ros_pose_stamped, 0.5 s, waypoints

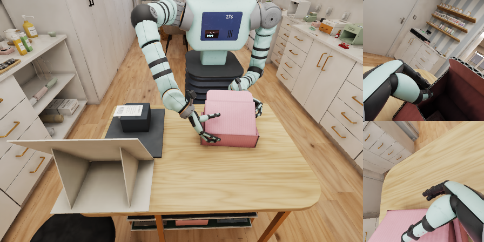R 557 -68 100, -13 97 -22, 72 -6 -69, 80, tips 13 -7 104, 18 86 105, 3 85 105. L 461 97 85, 90 -42 -14, -43 -90 0, 0, tips 13 -31 104, 18 -43 106, 4 -44 105. Base. Camera 1079 -216 565, -77 2 -64, 3 100 0
right_pose: {position: {x: 0.5570, y: -0.0675, z: 0.0999}, orientation: {x: -0.701, y: -0.345, z: -0.200, w: 0.592}}
right_gripper: {position: 0.0799}
right_thumb: {thumb_x: 0.0127, thumb_y: -0.0070, thumb_z: 0.1043}
right_index: {index_x: 0.0178, index_y: 0.0856, index_z: 0.1054}
right_middle: {middle_x: 0.0033, middle_y: 0.0853, middle_z: 0.1054}
left_pose: {position: {x: 0.4609, y: 0.0973, z: 0.0851}, orientation: {x: 0.736, y: -0.164, z: 0.641, w: 0.143}}
left_gripper: {position: 0.0000}
left_thumb: {thumb_x: 0.0130, thumb_y: -0.0312, thumb_z: 0.1043}
left_index: {index_x: 0.0176, index_y: -0.0429, index_z: 0.1057}
left_middle: {middle_x: 0.0037, middle_y: -0.0442, middle_z: 0.1048}
base: {forward: 0.0000, left: 0.0000, turn_left: 0.000}

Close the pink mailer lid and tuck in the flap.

right_pose: {position: {x: 0.5412, y: -0.0591, z: 0.0879}, orientation: {x: -0.697, y: -0.366, z: -0.225, w: 0.574}}
right_gripper: {position: 0.0793}
right_thumb: {thumb_x: 0.0127, thumb_y: -0.0070, thumb_z: 0.1045}
right_index: {index_x: 0.0178, index_y: 0.0857, index_z: 0.1058}
right_middle: {middle_x: 0.0033, middle_y: 0.0854, middle_z: 0.1054}
left_pose: {position: {x: 0.4610, y: 0.0970, z: 0.0853}, orientation: {x: 0.736, y: -0.165, z: 0.641, w: 0.144}}
left_gripper: {position: 0.0015}
left_thumb: {thumb_x: 0.0130, thumb_y: -0.0299, thumb_z: 0.1045}
left_index: {index_x: 0.0178, index_y: -0.0440, index_z: 0.1058}
left_middle: {middle_x: 0.0037, middle_y: -0.0467, middle_z: 0.1048}
base: {forward: -0.0001, left: -0.0002, turn_left: -0.001}
